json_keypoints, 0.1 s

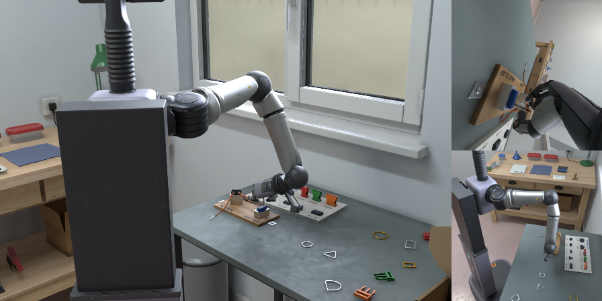R 322 -380 63, 73 -6 -68, 9 100 1, 12, tips 14 22 91, 14 57 92, 5 36 62, -8 34 56. Base. Camera -1234 -214 742, 95 -3 -31, -4 -100 -2
{"arm": {"points": [233.5, -372.8, 144.5, 320.3, -395.5, 63.2, 323.0, -363.7, 63.6], "thumb": [14.1, 22.2, 90.7], "index": [14.4, 57.1, 91.8], "middle": [5.1, 36.5, 62.3], "ring": [-8.3, 34.1, 55.6]}, "base": [0.0, 0.0, 0.000]}

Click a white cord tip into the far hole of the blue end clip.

{"arm": {"points": [270.5, -375.8, 177.2, 319.8, -396.1, 68.5, 322.6, -364.6, 68.5], "thumb": [14.2, 22.5, 90.8], "index": [14.4, 57.1, 91.7], "middle": [5.1, 36.5, 62.4], "ring": [-8.3, 34.2, 54.9]}, "base": [0.0, 0.3, 0.000]}
